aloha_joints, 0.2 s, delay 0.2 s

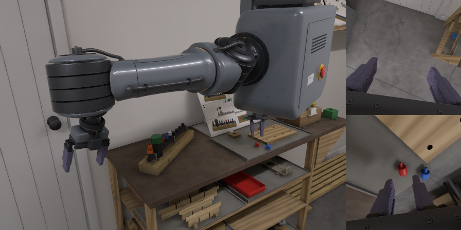R joints 63 85 -103 108 -58 5 -16, 244 -429 75, -20 27 -94, -82 -57 1, 35. L joints 123 82 -130 127 -75 -19 -58, 406 433 269, 31 16 -94, -15 -97 -21, 94. Torso joints 756. Base. Camera -290 824 692, 61 -71 -36, -77 -64 -5
[2.153, 1.427, -2.262, 2.215, -1.310, -0.335, -1.011, 1.00, 1.100, 1.479, -1.800, 1.880, -1.008, 0.089, -0.279, 0.37, 0.756, 0.000, 0.000, 0.000]

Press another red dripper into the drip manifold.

[2.153, 1.427, -2.262, 2.215, -1.310, -0.335, -1.011, 1.00, 1.087, 1.465, -1.807, 1.861, -0.993, 0.096, -0.313, 0.37, 0.756, 0.000, 0.000, 0.000]
